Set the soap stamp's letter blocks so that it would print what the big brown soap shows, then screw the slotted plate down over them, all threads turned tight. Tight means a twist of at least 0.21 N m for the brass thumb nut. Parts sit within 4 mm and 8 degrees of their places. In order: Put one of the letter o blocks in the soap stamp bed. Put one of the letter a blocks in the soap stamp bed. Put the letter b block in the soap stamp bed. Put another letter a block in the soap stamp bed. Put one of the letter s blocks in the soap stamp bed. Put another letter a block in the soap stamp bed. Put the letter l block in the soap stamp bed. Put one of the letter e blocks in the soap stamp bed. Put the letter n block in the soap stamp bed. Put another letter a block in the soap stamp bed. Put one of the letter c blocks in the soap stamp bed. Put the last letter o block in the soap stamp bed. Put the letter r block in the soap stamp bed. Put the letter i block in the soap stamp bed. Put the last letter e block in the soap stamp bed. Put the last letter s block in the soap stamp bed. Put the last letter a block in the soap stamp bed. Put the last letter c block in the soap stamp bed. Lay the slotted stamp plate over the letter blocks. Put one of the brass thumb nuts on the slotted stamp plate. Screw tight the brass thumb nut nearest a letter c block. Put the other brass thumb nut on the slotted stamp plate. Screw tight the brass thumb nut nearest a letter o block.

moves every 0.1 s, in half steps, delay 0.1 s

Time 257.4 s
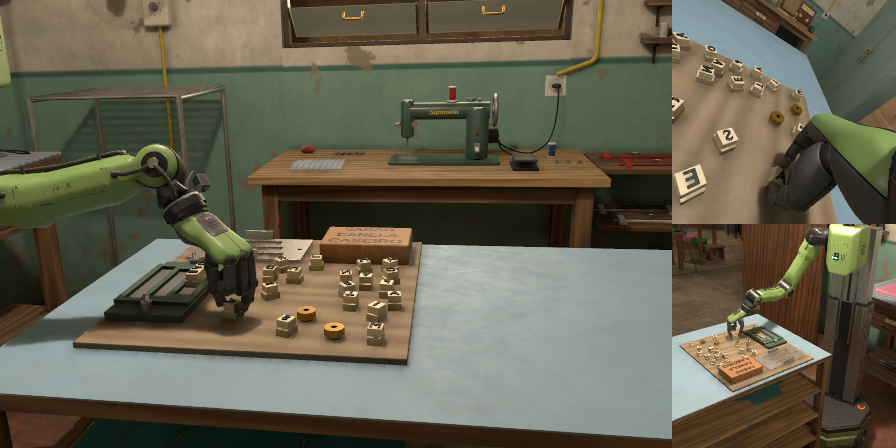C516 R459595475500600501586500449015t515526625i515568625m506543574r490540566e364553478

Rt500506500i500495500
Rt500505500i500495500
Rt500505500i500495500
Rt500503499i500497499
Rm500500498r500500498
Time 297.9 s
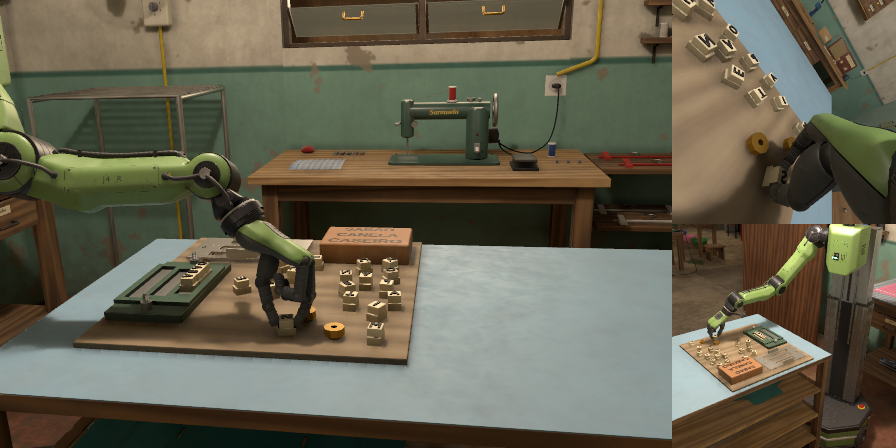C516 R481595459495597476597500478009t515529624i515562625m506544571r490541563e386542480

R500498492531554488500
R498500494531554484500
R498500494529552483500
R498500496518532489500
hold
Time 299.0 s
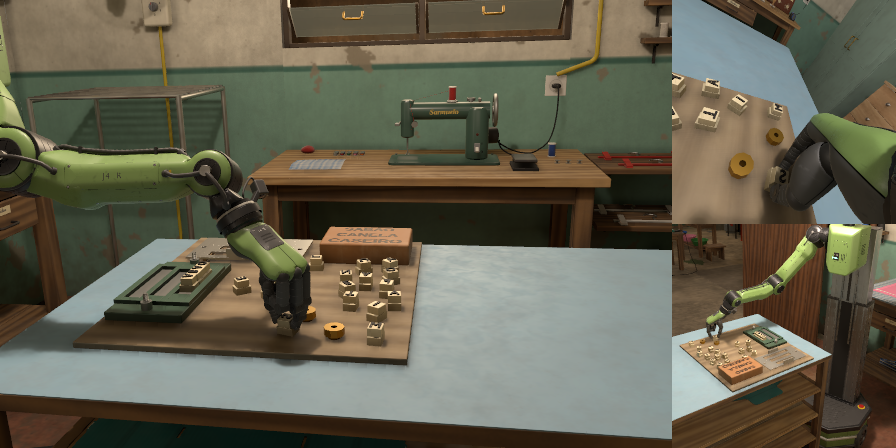C516 R481595459502600503578500438010t515528624i515563625m506544571r490541563e386541479

hold
Rt500499500i500503500m500500501r500500501
Rm500500502r500500502
Ri499502500
Rm500500502r500500502
R500498500
R500492500i500501500
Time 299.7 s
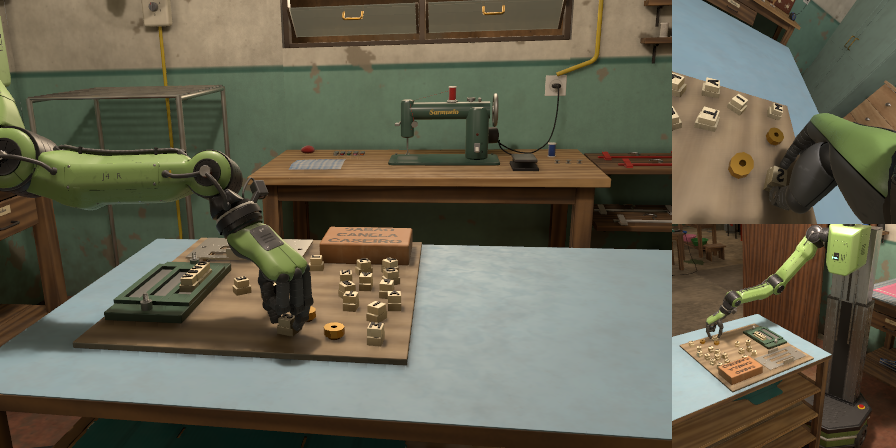C516 R481595459502600503578500438015t515526624i515567625m506544573r490541565e386541479

R500486500498498500500
R500480502488480507500
R502476504479464513500
R504482504484472511500
hold
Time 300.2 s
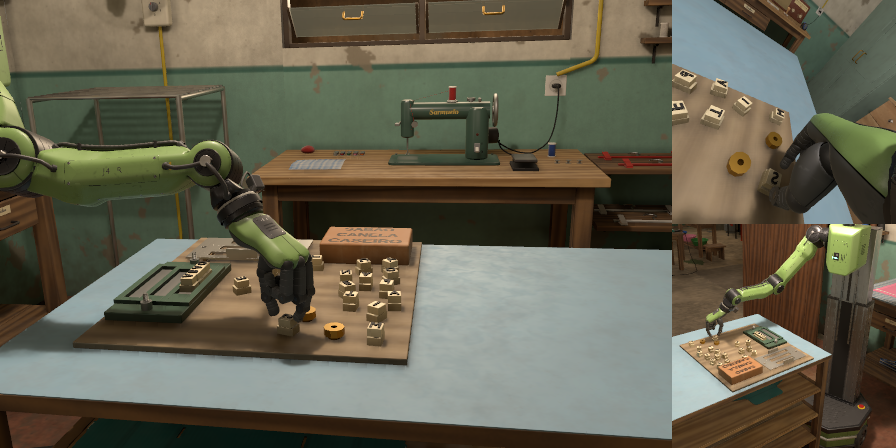C516 R481591459497600492587499451015t515526624i515568625m506544574r490541566e387541479

R500500502
hold
R500502502500500500500
R500516504500496500500
R502528506500494500500
R500522504
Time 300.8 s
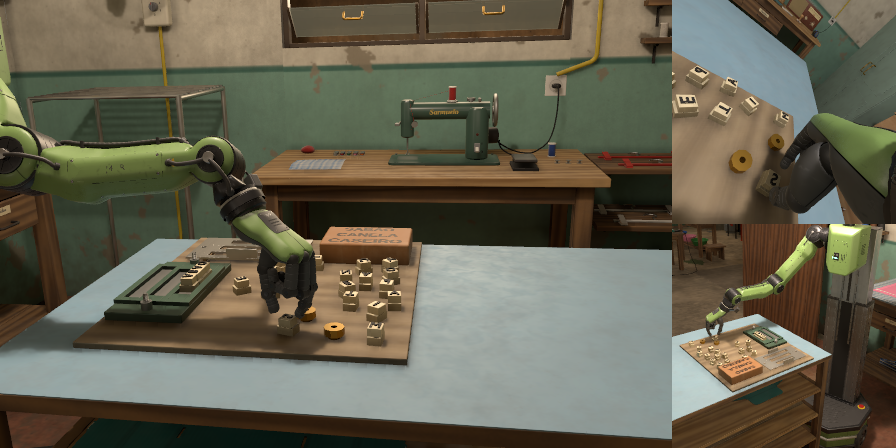C516 R481593460496600491589500454015t515526624i515568625m506544574r490541566e387541480

R500508502500498500500
hold
hold
Rt500504500i500496500
Rt500505500i500495500
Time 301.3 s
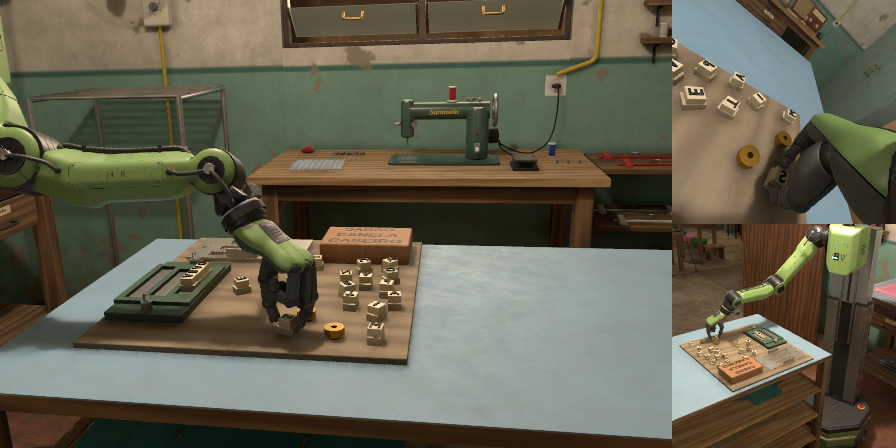C516 R481595460496600491590500456014t515527624i515567625m506544574r490541566e387541480

Ri500495500
Rt500504500i500495500
Rt500499500i500498500
Rt500502499i500497499m500499499r500500499
Rm500499498r500500498
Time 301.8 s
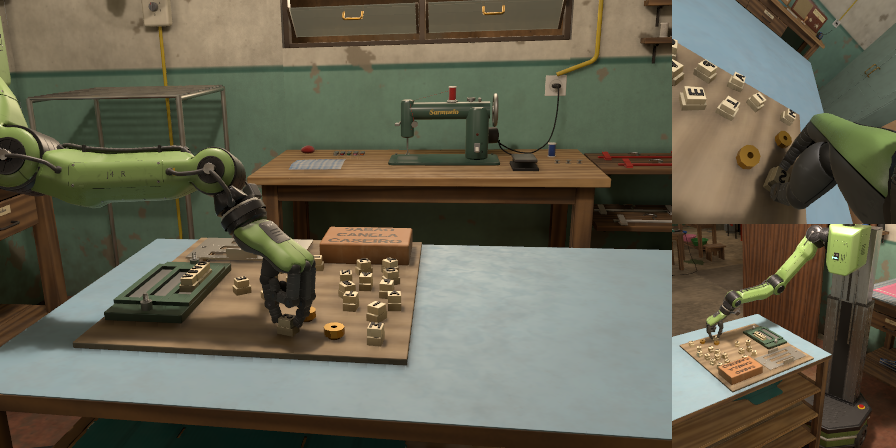C516 R481595460496600491590500456009t515529624i515562626m506544574r490541565e387541480

Rt501505499i501496499
Rm500500498r500500498
Rm500500498
hold
R500494500
R500472500500504500500
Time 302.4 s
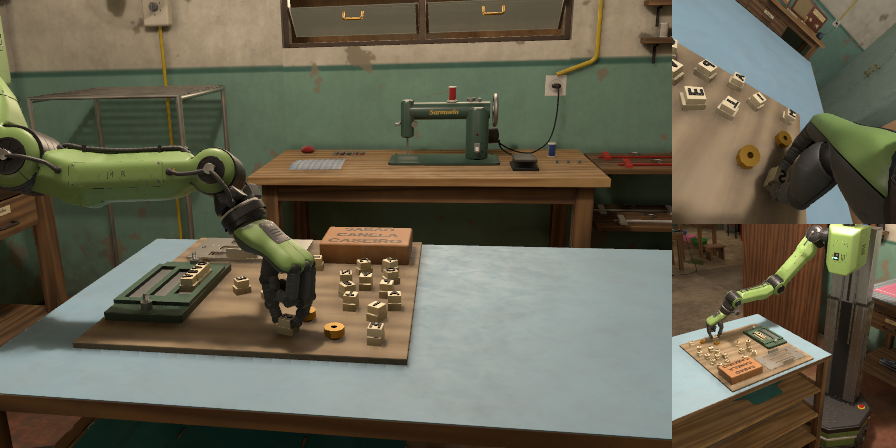C516 R481595460496600491590500456008t515530624i516562626m506543571r490541563e387541480

R496448502500506500500
R473440519500504498500
R442448539498500496500
R411470556498492494500
R393488569498484492500
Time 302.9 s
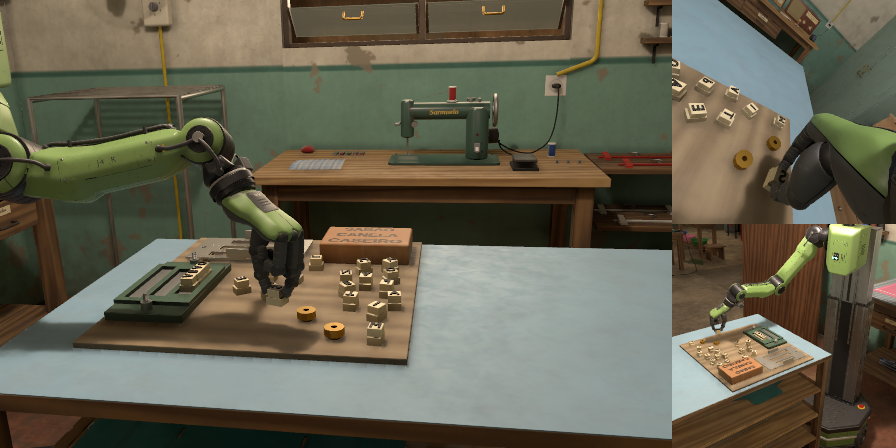C516 R473582465498599490589497454007t515531624i516562626m506543571r490541563e376547476

R387502573498478490500
R389504575500474490500
R399504569500474492500
R413504562500474494500
R432508549500478496500
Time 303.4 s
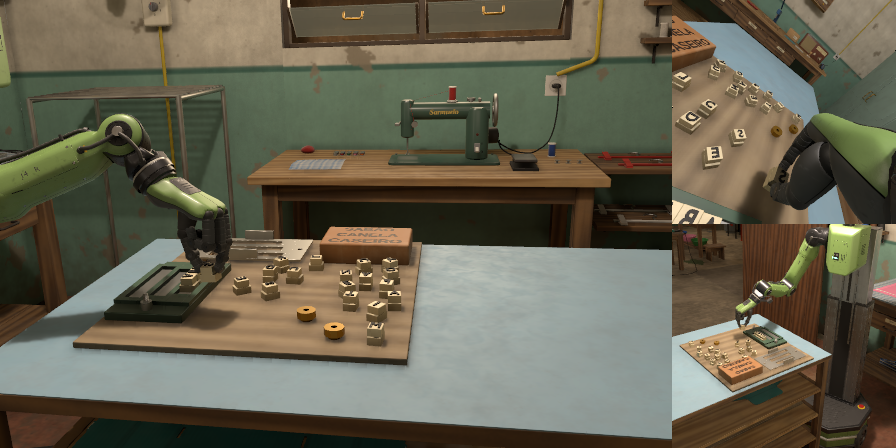C516 R446582482509599489596488474007t515531624i516562626m506543571r490541563e347555473

R452510536500484496500
R475508521502490498500
hold
hold
R500502502
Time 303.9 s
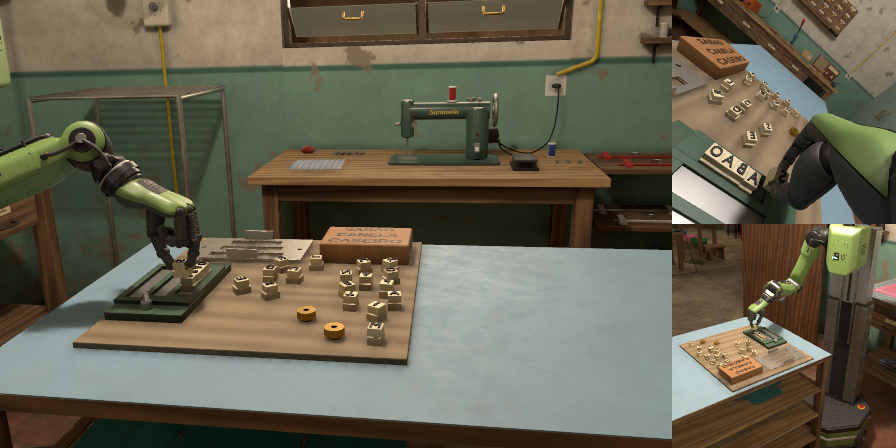C516 R437583489513599490598486484007t515531624i516562626m506543571r490541563e339555473

hold
R498500500
R498506498502502500500
R498516498504504500500
R498524498506504500500
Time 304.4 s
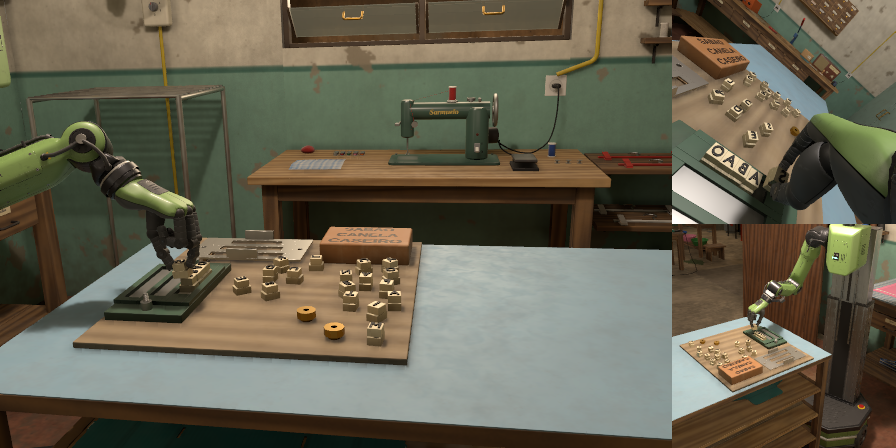C516 R437584489513599491597486483007t515531624i516562626m506543571r490541563e338555473

R498524500
R500520500504500500500
R500510502
R500506502
R500508502
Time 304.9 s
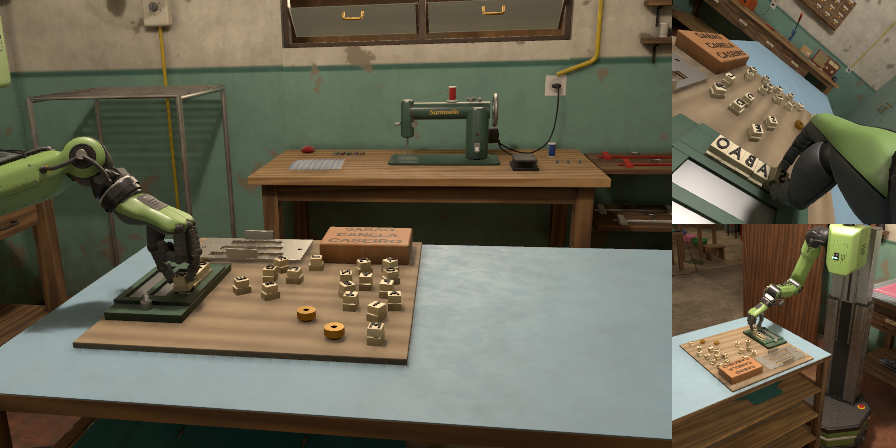C516 R437589489513599494597486481007t515531624i516562626m506543571r490541563e337556474

R498508500
R496504500502500500500
R496502502500500502500
R500504504496500508500
R506506506493500514500
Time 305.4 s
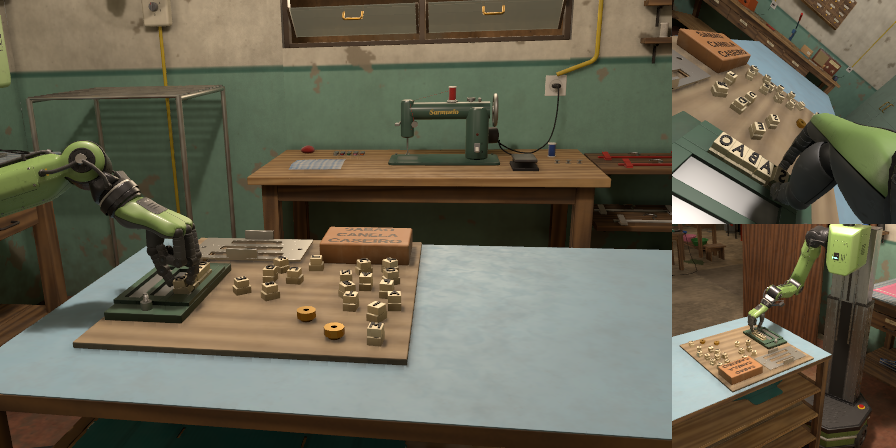C516 R436590489512599494597488481007t515531624i516563626m506543571r490541563e337556475

R508506506493500518500
R506504504495500514500
hold
R500500500498500502500
hold
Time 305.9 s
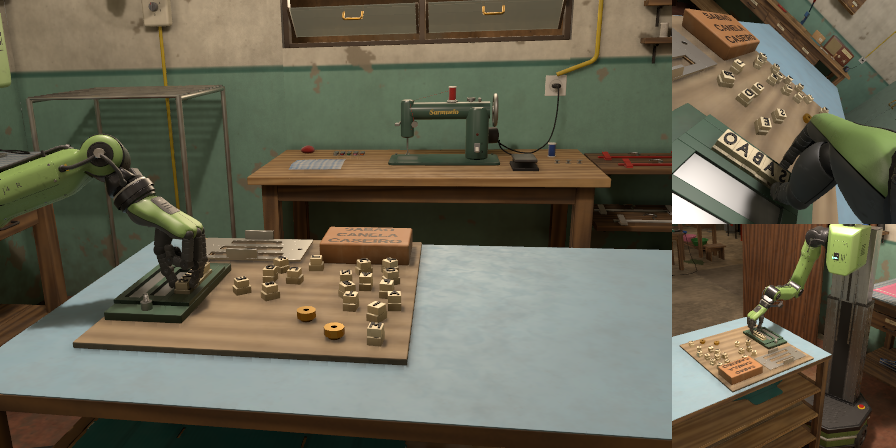C516 R437591490501600490598497482007t515531624i516563626m506543571r490541563e343557479

R500500500500500500500
Rt500501500i500498500
R500500500t500501500i500501500
Rt500498500i500501500
Rt500497500i500503500
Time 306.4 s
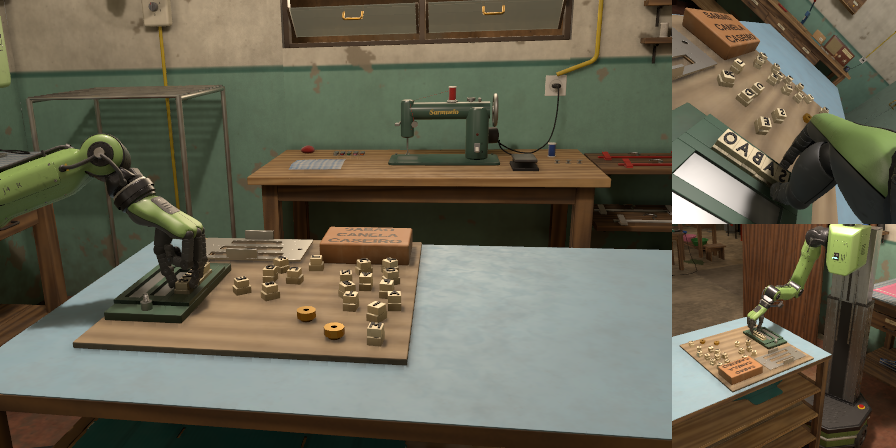C516 R437591490501600490598498482008t515530624i516564626m506543571r490541563e343557479

Rt500497500
Rt500499500i500503500
Rt500499500m500500502r500500502
Ri499500499
Rm500500502r500500502
Rm500500502r500500502
R500496500
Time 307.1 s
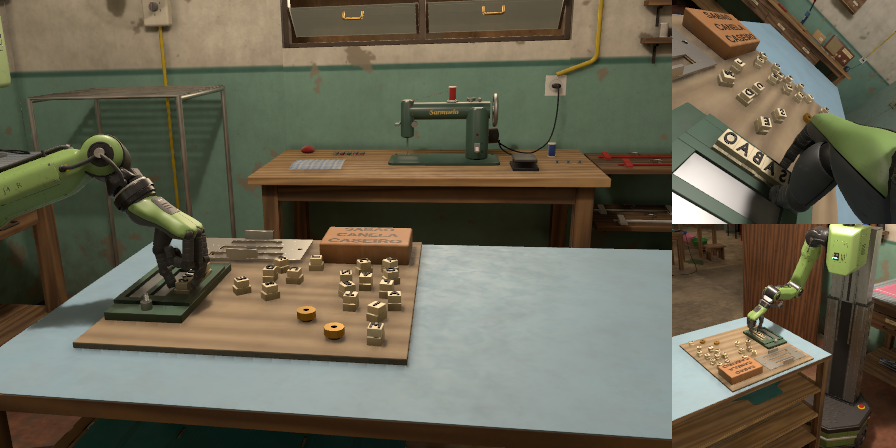C516 R437592490501600490598498482012t515528624i515566625m506543573r490541565e343557479

R500490500
R500482500498500500500
R500474502
R502464500498502500500
R506456496498506500500
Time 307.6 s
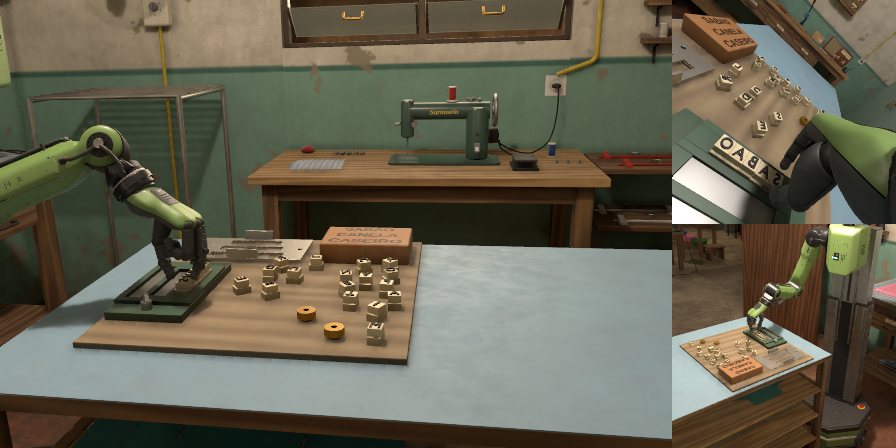C516 R438586490501599489598497481013t515527624i515566625m506543574r490541566e345557478

R523458483496508500500
R552466461492508502500
R573476444488508505500
R587482434486506507500
R591484430486504505500
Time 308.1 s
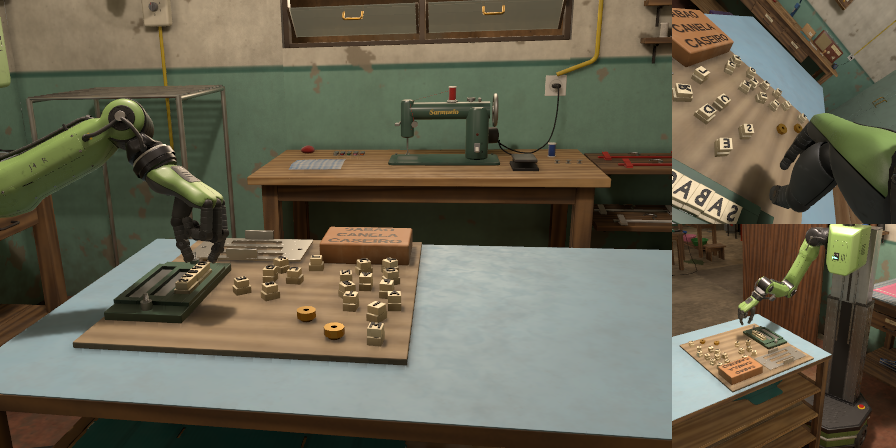C516 R452578479497598481597498475013t515527624i515566625m506543574r490541566e361553476

R591482430486500505500
R589482430486496505500
R589484430486492505500
R583486432486490503500
R571486443488488503500
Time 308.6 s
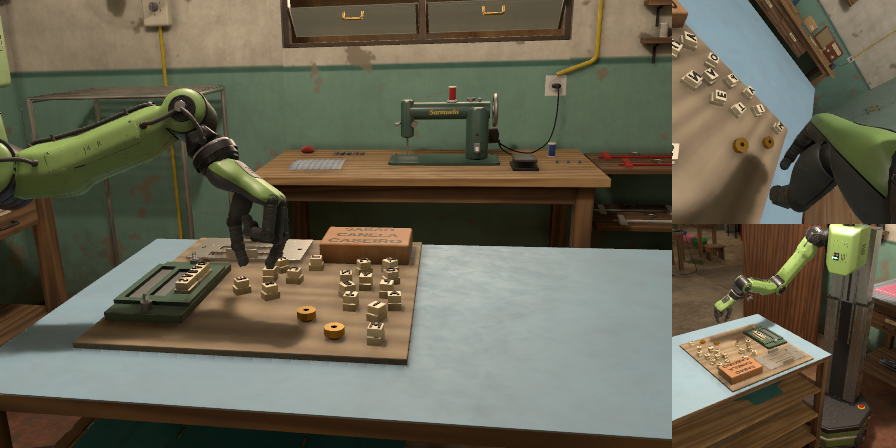C516 R475574460493595469598500478013t515527624i515566625m506543574r490541566e383542476

R558488453490488500500
R546490464492490500500
R529496475494494500500
R513498487
hold
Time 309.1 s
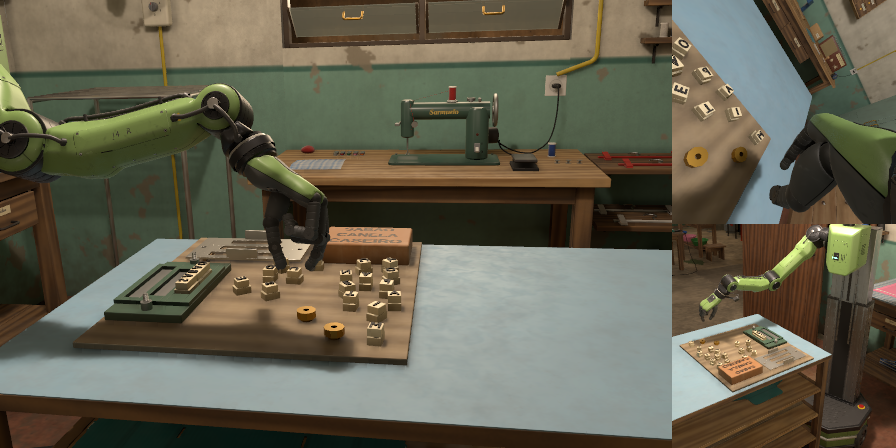C516 R486572451494593463599501485013t515527624i515566625m506543574r490541566e392535476

hold
hold
B500500505
B500500519
R500500504500498500500 B500500538
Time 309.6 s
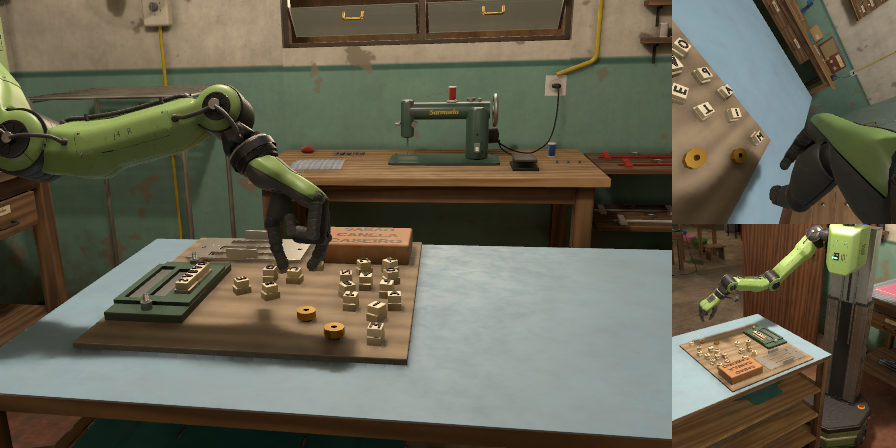C516 R488572454495593463599500487013t515527624i515566625m506543574r490541566e394535478

B500500552
B500500557
R500498502 B500500552
B500500539
B500500519
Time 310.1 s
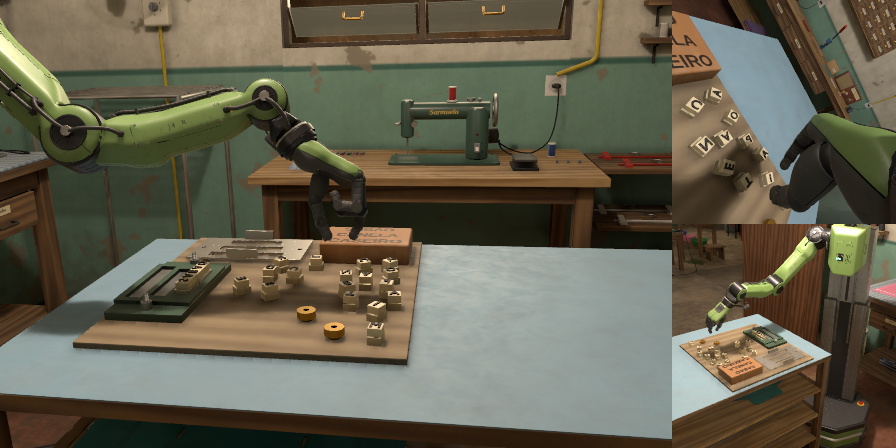C516 R502572489502593462600500506013t515527624i515566625m506543574r490541566e405535493

R498500496
hold
R500500498
R500500500500500500500
hold
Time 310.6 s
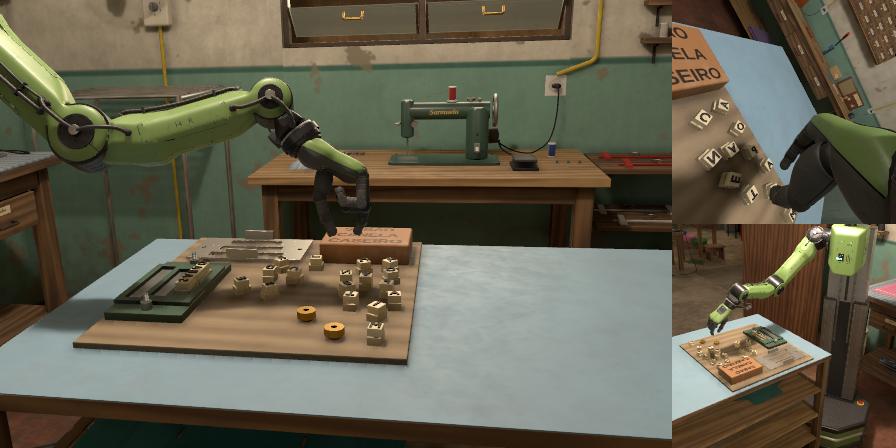C516 R502572489502593462600500506013t515527624i515566625m506543574r490541566e405535494

hold
R500502500
R500514500e500514500
R500532502e500532500
R500546502e500544500
R500546500e500544500
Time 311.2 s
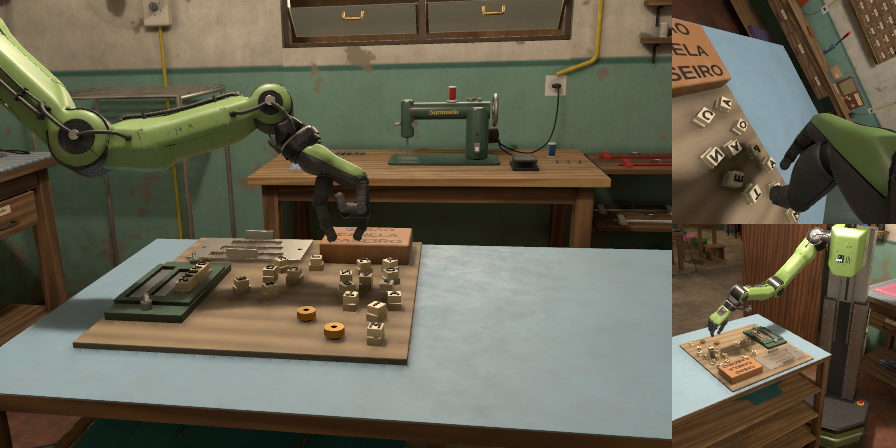C516 R502576489502593462600500506013t515527624i515566625m506543574r490541566e405541494

R500542500e500542500
R500530500e500536500
hold
hold
hold
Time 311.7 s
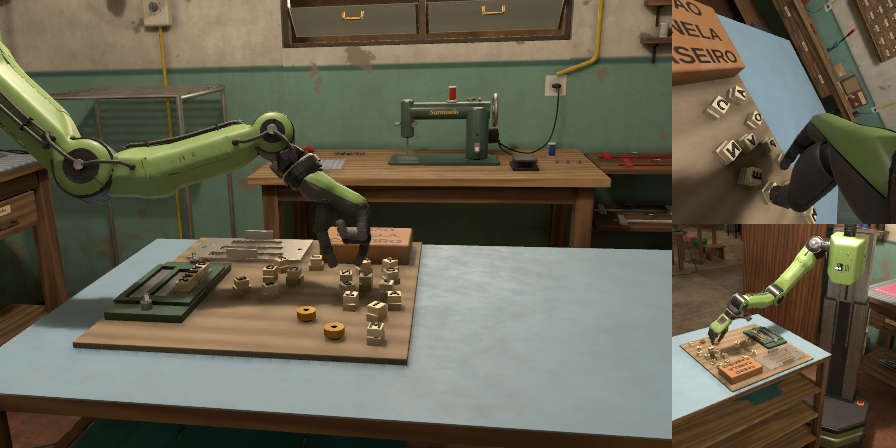C516 R502584489502593462600500506013t515527624i515566625m506543574r490541566e405548494

hold
hold
R522498491500500494500
R543496480501498488500
R563496469501498484500
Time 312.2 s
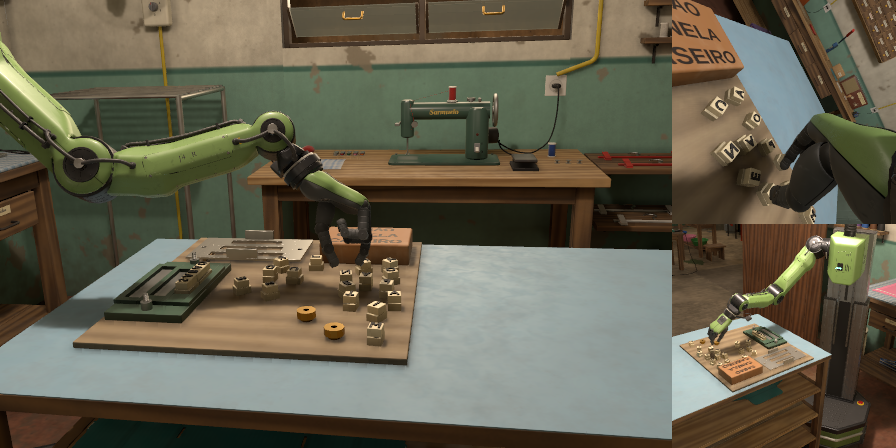C516 R505584488505593463600497507013t515527624i515566625m506543574r490541566e407546494

R570500467501498482500
R561504471501496484500
R543510478501496488500
R521508489
hold
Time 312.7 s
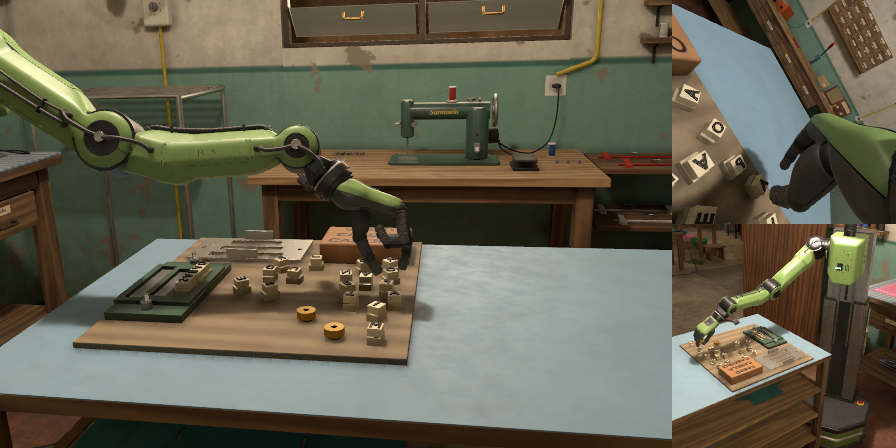C516 R520585481517592464599485509013t515527624i515566625m506543574r490541566e415536496

R500500500500500498500
hold
hold
R498520496502502500500
R498540492506504502500
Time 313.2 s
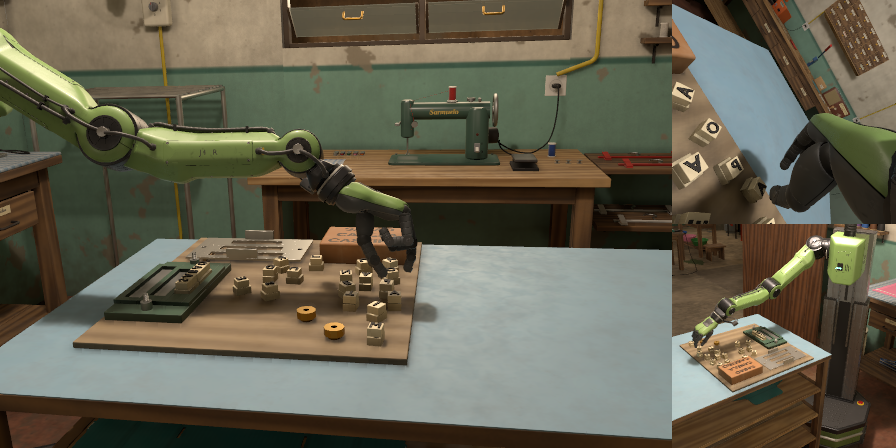C516 R520585481518592464598484509013t515527624i515566625m506543574r490541566e415536496

R498548494
R500540496502498500500
R500524500
hold
hold
